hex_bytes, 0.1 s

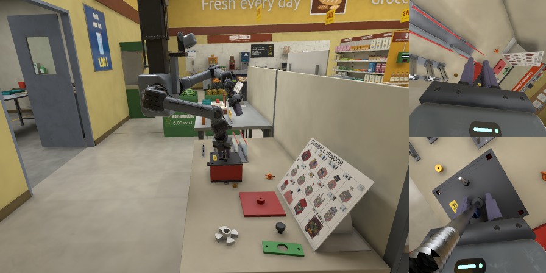R 97 502 1180, 17 89 42, 92 0 -38, 36. L 224 354 1533, 28 82 -50, 40 -57 -72, 20. Base. Camera 631, -1 32 95, 100 3 0

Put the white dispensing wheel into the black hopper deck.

8068007948008008009DB800800800800800800C87800800800
